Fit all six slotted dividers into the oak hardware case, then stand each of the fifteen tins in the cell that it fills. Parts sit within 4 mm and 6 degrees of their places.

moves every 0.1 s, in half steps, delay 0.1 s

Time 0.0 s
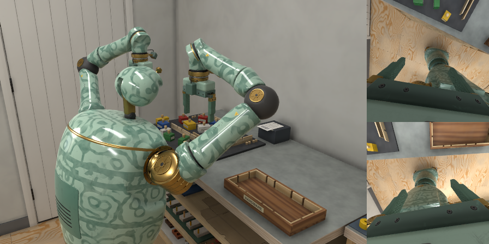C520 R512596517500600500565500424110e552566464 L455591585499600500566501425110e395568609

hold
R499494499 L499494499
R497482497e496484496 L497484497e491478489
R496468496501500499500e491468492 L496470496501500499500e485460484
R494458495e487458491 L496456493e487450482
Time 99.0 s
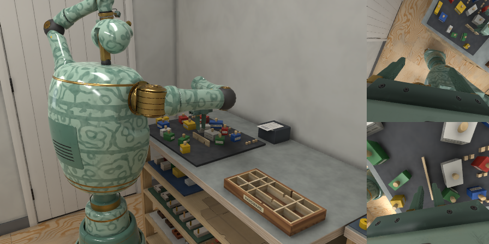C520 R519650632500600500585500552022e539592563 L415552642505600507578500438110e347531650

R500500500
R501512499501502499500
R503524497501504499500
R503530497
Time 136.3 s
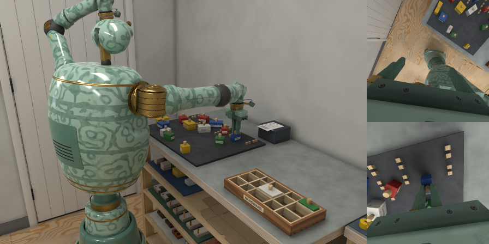C520 R563657635500600500554500416013e535590570 L415552642505600507578500438110e348531650

R500460500
R500438500
R499434499
R499444499
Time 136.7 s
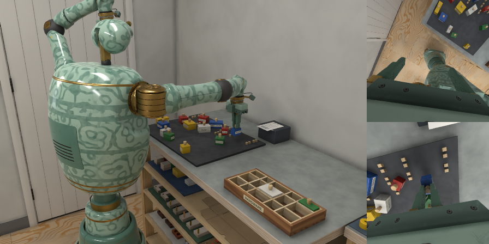C520 R563646635501600501554500416013e537583568 L415552642505600507578500438110e348531650

R500464500
R500484500
hold
hold
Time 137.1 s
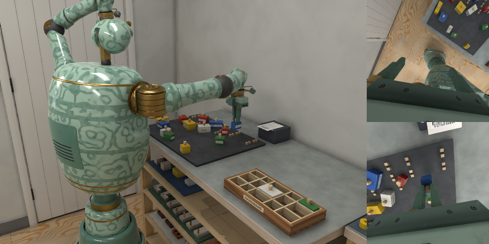C520 R563641635500600500554500416013e537581568 L415552642505600507578500438110e348531650

hold
R506490473500492500500
R512482443500482500500
R519484412500472503500
R524492389499466501500
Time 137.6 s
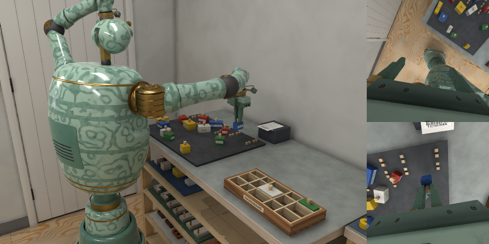C520 R566639621501600501567500426013e544579556 L415552642506600507578500438110e348531650

R528496376499462501500e541494377
R527498375497460503500e528496382
R528500373497460503500
R528500373499460501500
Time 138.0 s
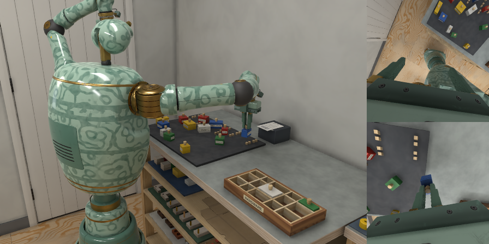C520 R572639597500600501584500445013e551579529 L415553642506600507578500438110e348531650

R528498373499460501500
R527498375499460501500
R525500373497460500500
R526500372497460500500
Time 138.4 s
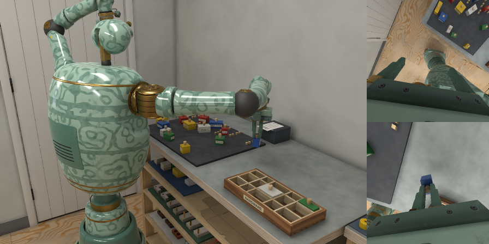C520 R578639570501600501596500473013e549581504 L415552642506600507578500438110e348531650

R528500370499460501500
R527498375499462501500
R527500375497462500500
R528498376497460500500
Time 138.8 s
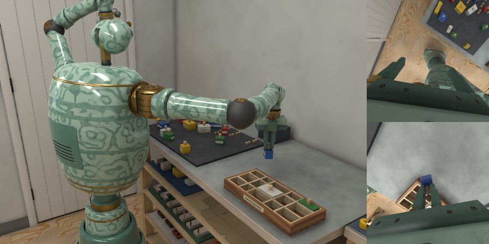C520 R585639539500600500600500507013e541583485 L415552642506600507578500438110e348531650

R527498375499460501500
R527500375499462501500
R527500375499462501500
R524502380497462500500
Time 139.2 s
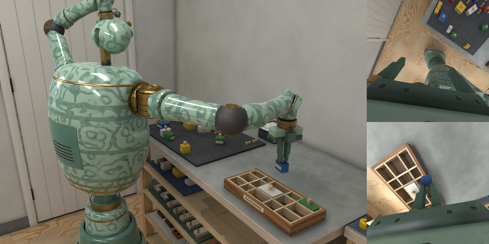C520 R591639512499600500593500536013e532583473 L415552642506600507578500438110e348531650

R522514394499466499500e475508471 Le499500501
R518526413499472499500e482512481
R511536450499484499500
R504538484
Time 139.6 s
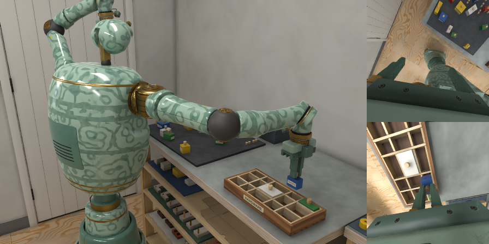C520 R594645496500600500586500551013e528584468 L415552642505600507578500438110e348531650

R500522500
hold
hold
hold
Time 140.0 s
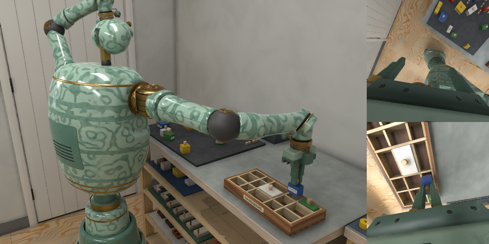C520 R594647497500600500586500551013e528584468 L415552642505600507578500438110e348531650

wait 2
R499500501
R497500503
hold
R500498500
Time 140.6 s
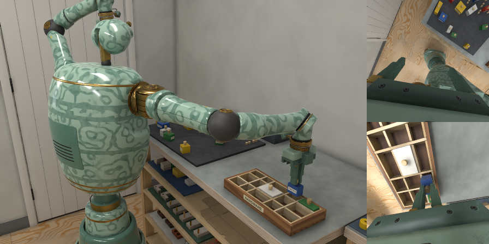C520 R594647497500600500586500551013e528584468 L415552642505600507578500438110e348531650

hold
hold
R500502500
R500506500503500500500
R499508499
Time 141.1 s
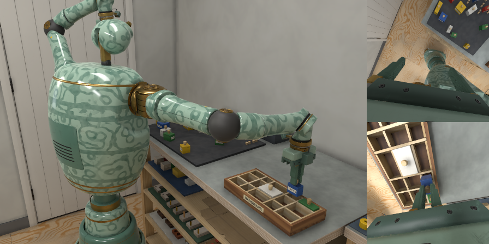C520 R594648497500600500586500551013e528584468 L415552642505600507578500438110e348531650

R499510499503502500500
R500510500503502500500
R500510500
R499510499
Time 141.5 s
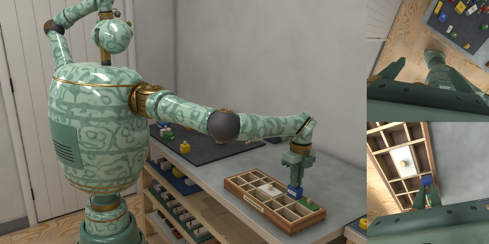C520 R594651497500600502587499550013e528584468 L415552642505600507578500438110e348531650

R499510499
R500510500
R500510500
R500510500
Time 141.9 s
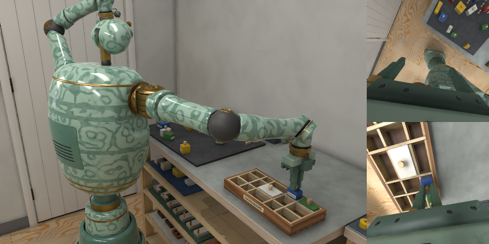C520 R594653497500600502587499550013e529584469 L415552642505600507578500438110e348531650

R500510500
R499508499
R499508499
R499510499
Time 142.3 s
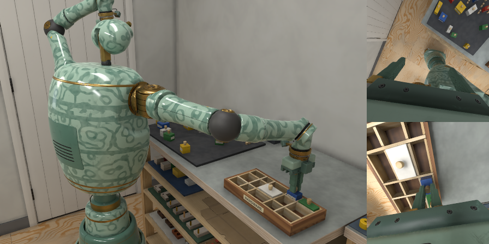C520 R594656497500600502587499550013e529585469 L415552642505600507578500438110e348531650

R500510500
R500510500
R500508500
R499504499500498500513
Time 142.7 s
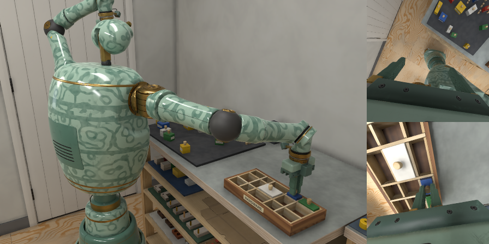C520 R594658497500600502587499550013e530585469 L415552642505600507578500438110e348531650

R500502500
R500500500
hold
hold
hold
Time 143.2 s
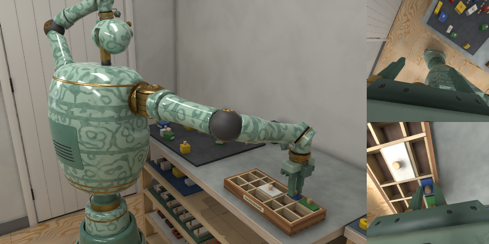C520 R594658497500600502586499551026e530585470 L415552642505600507578500438110e348531650

R500482500
R500464500
R497462500
R497470500
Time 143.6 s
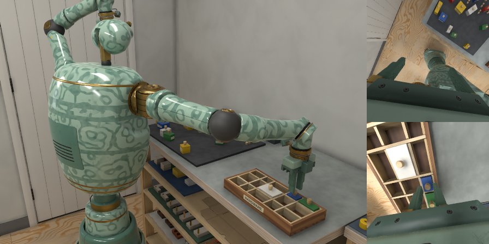C520 R594651497500600502586499551026e529584468 L415552642505600507578500438110e348531650

R500484500
hold
hold
hold
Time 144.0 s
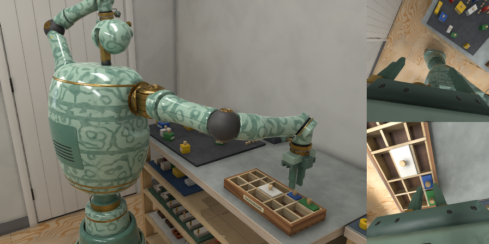C520 R594650497500600502586499551026e528584468 L415552642505600507578500438110e348531650

hold
B503506500
B507518500
B511530499
B515540499
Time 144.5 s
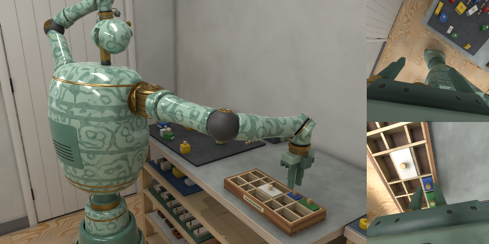C520 R591651501500600503586499551026e524584475 L413552646505600508578501438110e344531657

B518548499
B520554499
B522556500
B522556500
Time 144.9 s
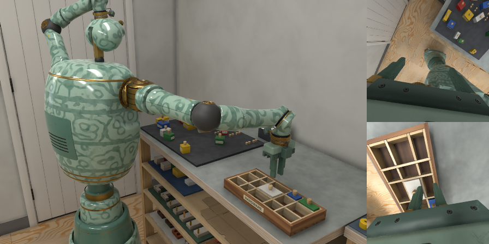C520 R579651521500600502586499550026e512584496 L400552667505600508578501437110e332531678

B520553499
B517546499
B514537499
B510527500
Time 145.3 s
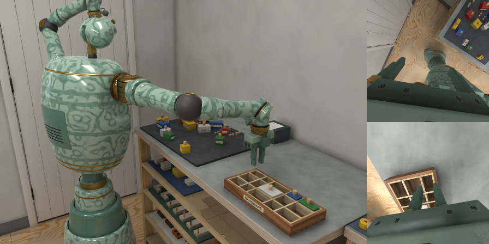C520 R567650542500600502586499550026e501584515 L388553688506600507578500437110e321531697

B505513500
hold
hold
hold
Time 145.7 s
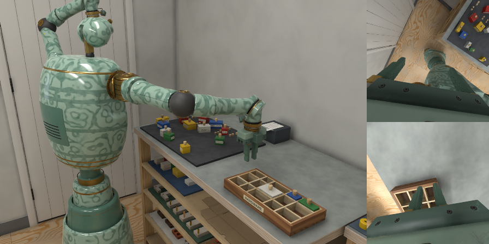C520 R565650546500600502587499550026e499584518 L386552692506600507578500437110e319531700

hold
hold
hold
hold
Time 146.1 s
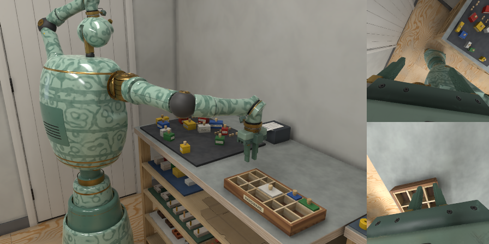C520 R564650546500600502587499550026e499584518 L386552692506600507578500437110e319531700

hold
hold
R492492526
R485486557500498500500
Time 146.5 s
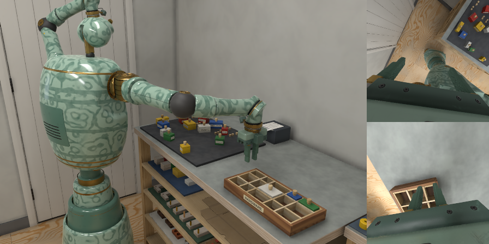C520 R564650548500600502587499550026e499584518 L386552692506600507578500437110e319531700

R475490586
R466494607500498500500
R458498616500496500500
R452500616500496500500
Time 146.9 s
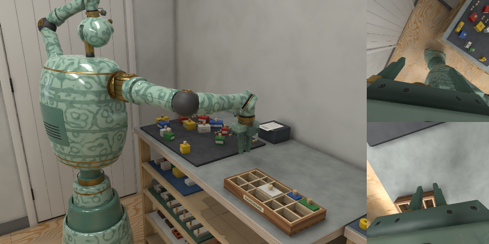C520 R558648567500600501586499552026e503583522 L386552692505600507578500437110e319531700

R446500617
R440500614501496501500
R435498611
R432498606500496500500
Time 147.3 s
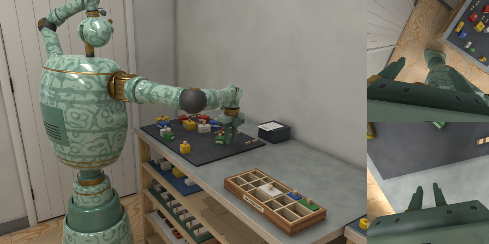C520 R546648592500600501584499554026e510584532 L386552692505600507578500437110e319531700

R426500603
R423500600501496501500e532496565
R417498598
R414498592500498500500
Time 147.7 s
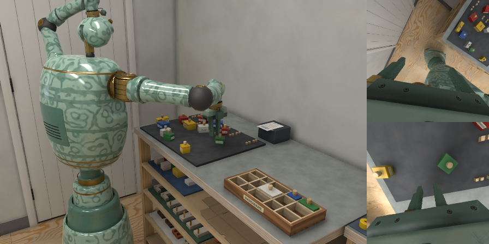C520 R529648614500600501583499556026e517584546 L386552692505600507578500437110e319531700

R410500588500496500500
R407500585501496501500
R401500580501496501500e515492593
R398500574
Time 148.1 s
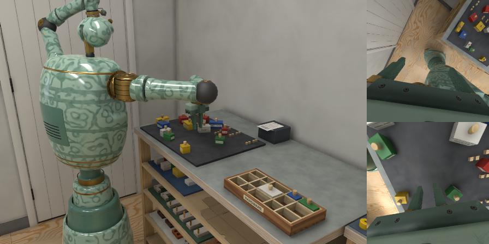C520 R506649636500600500581500558026e522583566 L386552692505600507578500437110e319531700

R394498573501496501500
R393498568
R402500556500498500500
R412502544500498500500
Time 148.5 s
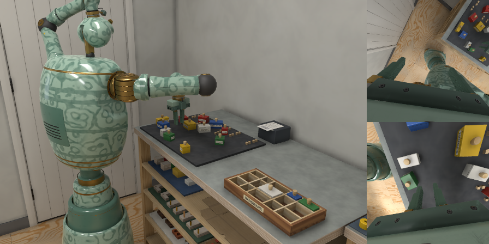C520 R486648649500600500580500560026e520582590 L386552692505600507578500437110e319531700

R435508532501498501500
R458510518501498501500
R479506508
hold
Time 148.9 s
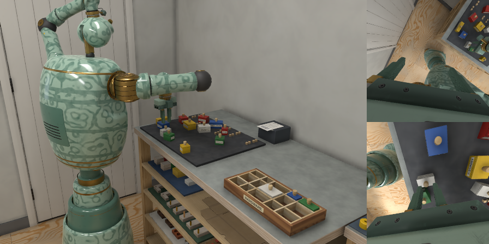C520 R474650655501600499579500561026e517583600 L386552692505600507578500437110e319531700

hold
hold
R503510494501502501500
R504522490501504501500
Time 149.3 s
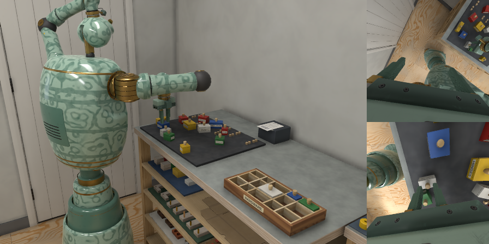C520 R474651655500600500579500561026e517583599 L386552692506600507578500437110e319531700

R503530491
R501532496
R500524497
R499512499
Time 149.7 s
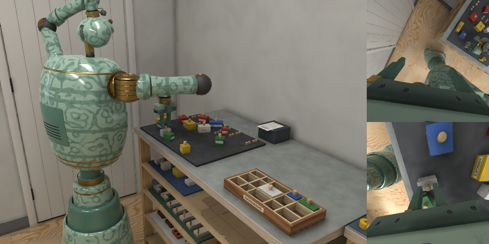C520 R474657654500600500580500559026e518588598 L386552692506600507578500437110e319531700

hold
hold
R500500500500500500474
hold
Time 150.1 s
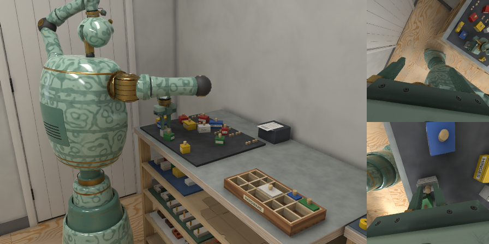C520 R474658654500600500580500559025e518588599 L386552692506600507578500437110e319531700

hold
hold
R499496499
R499486499
R500472500
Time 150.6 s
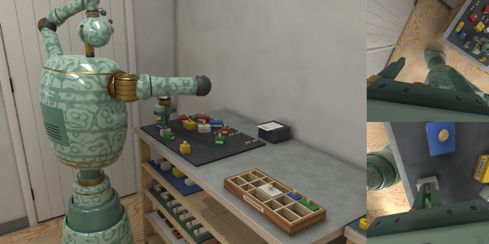C520 R474657654500600500580500559013e518587599 L386552692505600507578500437110e319531700

R500450500
R500432500
R500436500
R499454499
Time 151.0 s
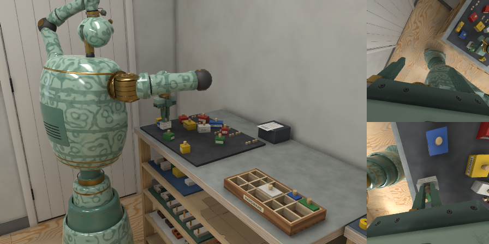C520 R474643654500600501580500559013e518579598 L386552692506600507578500437110e319531700

R500476500
R500492500
hold
hold
R524488486500508500500
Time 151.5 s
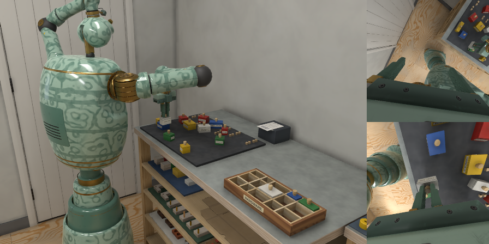C520 R474642654500600500580500559013e518577598 L386552692505600507578500437110e319531700

R551480471500518500500
R579484453500528500500
R597494440500534500500
R602498431500538500500
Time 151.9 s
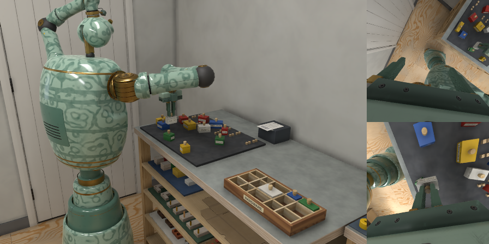C520 R487639646500600501589500546013e521576580 L386552692506600507578500437110e319531700

R603498427499540499500
R603498421499540499500
R599500417499538499500
R596500414499538499500
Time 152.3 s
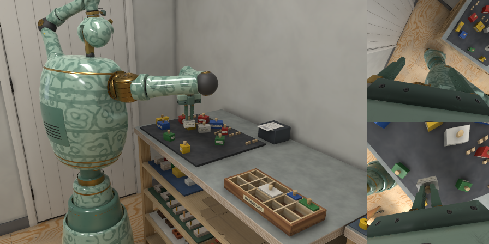C520 R512639628499600501599500514013e520578556 L386552692506600507578500437110e319531700

R594500410499540499500
R589500408499540499500
R586498405499538499500
R584498401499538499500
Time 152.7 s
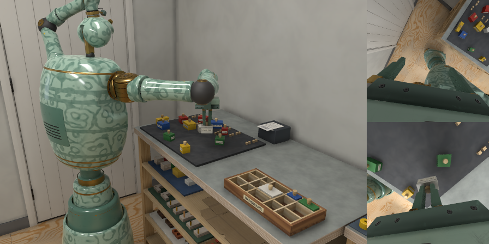C520 R530639610500600501599501488013e514581538 L386552692506600507578500437110e319531700

R580498397499540499500
R573500395499540499500
R571500391497540500500
R567498390499538499500
